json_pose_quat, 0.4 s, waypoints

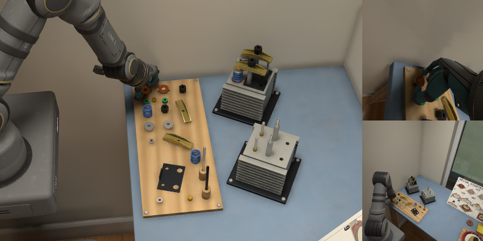R 388 275 3, 0 0 -100, 64 77 0, 22, tips 14 16 90, 14 63 91, 5 37 62. Base. Camera 355 -720 1071, 8 64 -77, 99 -12 0
{"arm": {"position": [0.388, 0.275, 0.003], "rotation": [0.002, 0.340, 0.941, 0.000], "gripper": 0.022, "thumb": [0.014, 0.016, 0.090], "index": [0.014, 0.063, 0.091], "middle": [0.005, 0.037, 0.062]}, "base": [0.000, 0.000, 0.000]}

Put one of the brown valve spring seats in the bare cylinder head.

{"arm": {"gripper": 0.015, "thumb": [0.014, 0.021, 0.090], "index": [0.014, 0.058, 0.091], "middle": [0.005, 0.037, 0.063]}}
